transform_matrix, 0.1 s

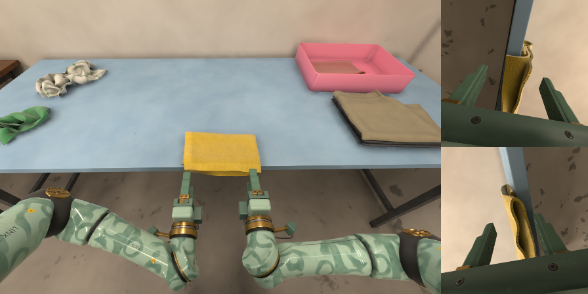R 449 -92 15, 99 0 -10, -10 -1 -99, 54. L 447 95 -5, 100 2 -2, 2 -2 100, 75. Base. Head 0 50. Camera 178 0 487, 64 0 -77, 0 -100 0
right matrix: 0.003 -0.104 0.995 0.449 -1.000 -0.010 0.002 -0.092 0.009 -0.995 -0.104 0.015; gripper: 0.054
left matrix: -0.024 0.024 0.999 0.447 0.999 -0.020 0.025 0.095 0.021 1.000 -0.024 -0.005; gripper: 0.075
base: 0.000 0.000 0.000
head: -0.002 0.872

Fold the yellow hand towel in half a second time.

right matrix: 0.003 -0.096 0.995 0.466 -1.000 -0.010 0.002 -0.094 0.009 -0.995 -0.096 0.014; gripper: 0.057
